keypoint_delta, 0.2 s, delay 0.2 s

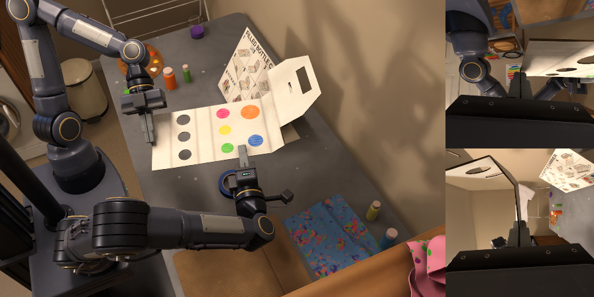R -11 805 595, -9 0 100, 5 100 0, 1. L -251 797 645, 14 57 -81, 99 -10 10, 1. Base. Camera 1250, -6 80 60, 100 8 0

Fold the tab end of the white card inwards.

R501500499499504500498495500 L464511496547478505560490506
